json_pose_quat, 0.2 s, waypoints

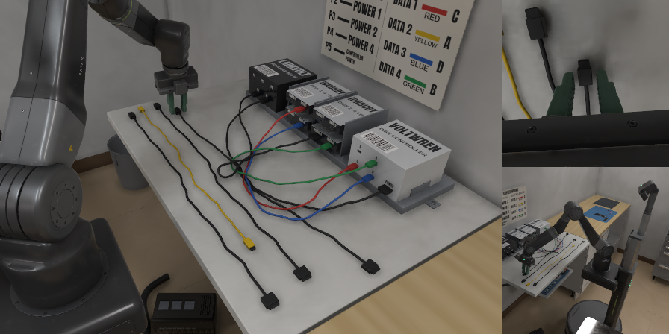R 466 436 19, 1 17 -98, 100 -7 0, 25. Base. Camera 114 -567 575, 41 69 -59, 86 -51 1
{"arm": {"position": [0.466, 0.436, 0.019], "rotation": [0.060, -0.727, -0.681, -0.064], "gripper": 0.025}, "base": [0.000, 0.000, 0.000]}

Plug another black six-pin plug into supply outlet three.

{"arm": {"position": [0.466, 0.436, 0.017], "rotation": [0.060, -0.728, -0.681, -0.063]}}
